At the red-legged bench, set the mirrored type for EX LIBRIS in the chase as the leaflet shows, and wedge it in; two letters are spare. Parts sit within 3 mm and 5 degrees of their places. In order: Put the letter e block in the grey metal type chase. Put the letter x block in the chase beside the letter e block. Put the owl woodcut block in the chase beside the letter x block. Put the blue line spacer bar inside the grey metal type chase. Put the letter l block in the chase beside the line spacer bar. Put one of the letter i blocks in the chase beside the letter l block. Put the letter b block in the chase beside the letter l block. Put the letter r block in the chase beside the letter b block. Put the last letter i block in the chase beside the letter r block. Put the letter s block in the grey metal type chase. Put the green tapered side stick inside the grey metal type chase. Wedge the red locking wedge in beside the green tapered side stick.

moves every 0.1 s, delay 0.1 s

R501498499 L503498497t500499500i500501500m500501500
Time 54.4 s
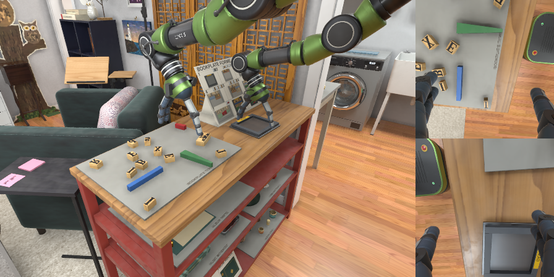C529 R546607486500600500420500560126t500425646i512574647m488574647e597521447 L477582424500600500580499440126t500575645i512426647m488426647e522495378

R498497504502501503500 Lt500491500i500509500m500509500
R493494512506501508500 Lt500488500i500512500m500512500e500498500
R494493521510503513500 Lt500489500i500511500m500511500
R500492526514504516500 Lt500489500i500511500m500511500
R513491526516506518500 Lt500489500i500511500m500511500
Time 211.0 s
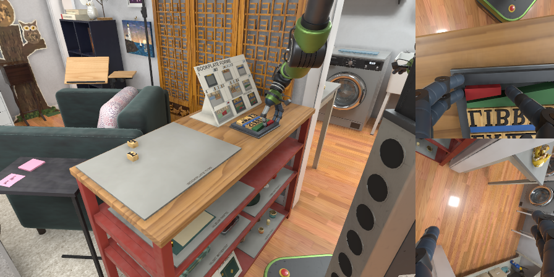C529 R697578507514579560518438576126t500425646i512574647m488574647e672541405 L571624520500600500421500439058t500538646i512463647m488463646e573534453

L501495502492498508500
L501494502489498510500
L499494499489499510500
L496495495492500507500
L493497491495500504500t500499500
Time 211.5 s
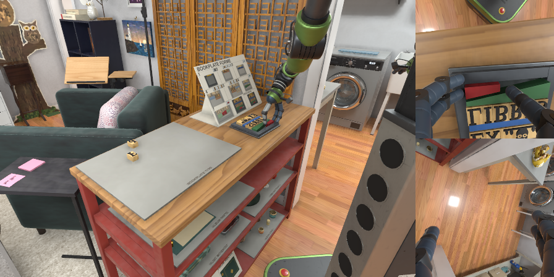C529 R696578508514579560518438577126t500425646i512574647m488574647e672541405 L571623521491599490423487438059t500539646i512463647m488463646e576528463

L490500488
L488502487
L488502486
L488501487
L490501489
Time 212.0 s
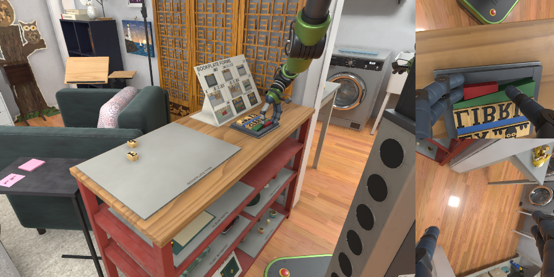C529 R696578507514579560518438576126t500425646i512574647m488574647e672541405 L567622517488598486423482439058t500538646i512463646m488463646e575529461

L493501492
L496501495
hold
Li500501501
hold
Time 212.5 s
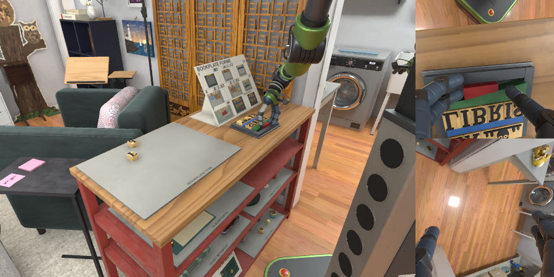C529 R697578507514579560518438576126t500425646i512574647m488574647e672541405 L565623515488598486423482439058t500538646i512462646m488463646e573531457

Li500502501
hold
L498501497
hold
L497501496
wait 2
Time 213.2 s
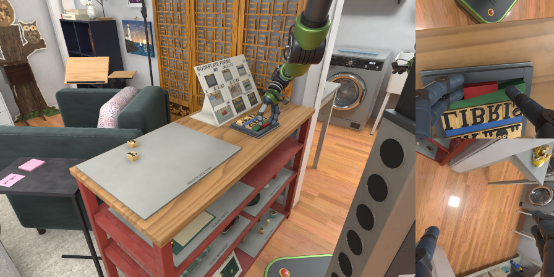C529 R697578507514579560518438577126t500425646i512574647m488574647e672541405 L565622514488598486423482439058t500538646i512463647m488463646e573532457

hold
hold
L501502499
L502500501t500504500i500497500m500496501
L502493501t500513500i500487500m500488501
L501484500501500500500t500521500i500474499m500480500
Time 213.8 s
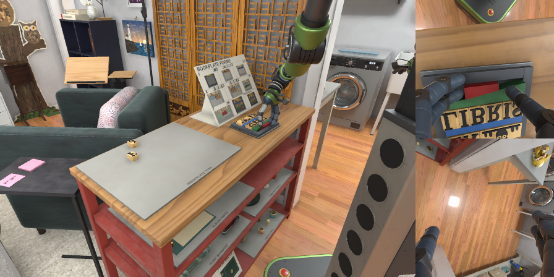C529 R697578507514579560518438576126t500425646i512574647m488574647e672541405 L565622514488598486423482439060t500540646i512464647m488461647e573532457

L501474499507500499500t500522500i500471499m500478500
L500466497514500498500i500483499
L500458496520500497500i500495499
L499453495523500496500i500501500
L499457496521500497500
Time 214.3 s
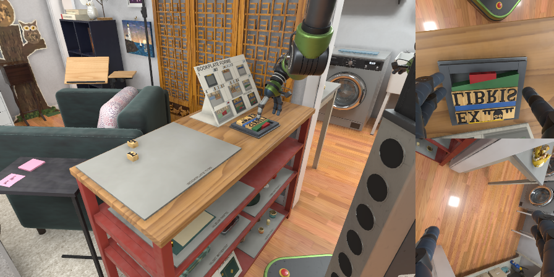C529 R696578507514579560518438577126t500425646i512574647m488574647e672541405 L565611515490600501423493437109t500563646i512436646m488437647e571537444

L499466497516500497500
L499480498
L500490499
L500496500502500500500
hold
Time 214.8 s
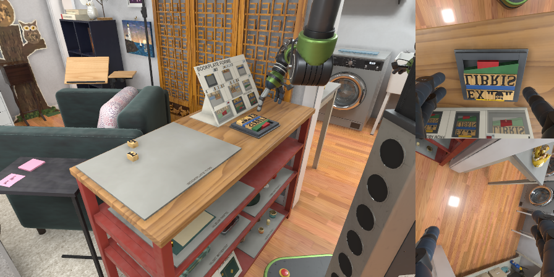C529 R696578508514579560518438577126t500425646i512574647m488574647e672541405 L565600514493598518423506437110t500564646i512437646m488437647e569541430

L500499499
hold
hold
hold
hold
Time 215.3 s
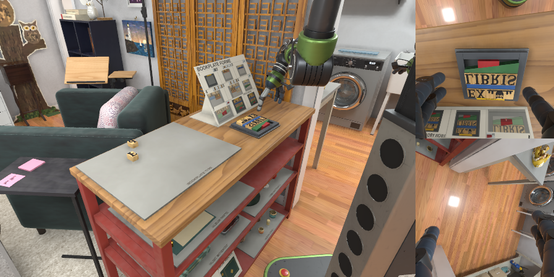C529 R696578507514579560518438576126t500425646i512574647m488574647e672541405 L565600514493598519423507437110t500564646i512437646m488437647e569541430

hold
hold
hold
hold
hold
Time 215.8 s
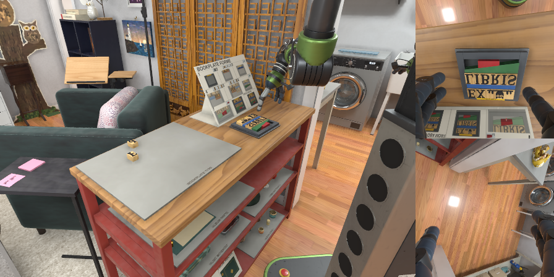C529 R696578507514579560518438576126t500425646i512574647m488574647e672541405 L565600514493598519423507437110t500564646i512437646m488437647e569541430

hold
hold
hold
hold
hold
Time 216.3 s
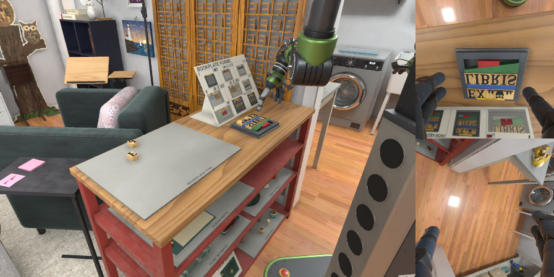C529 R696578507514579560518438576126t500425646i512574647m488574647e672541405 L565600514493598519423507437110t500564646i512437646m488437647e569541430

done
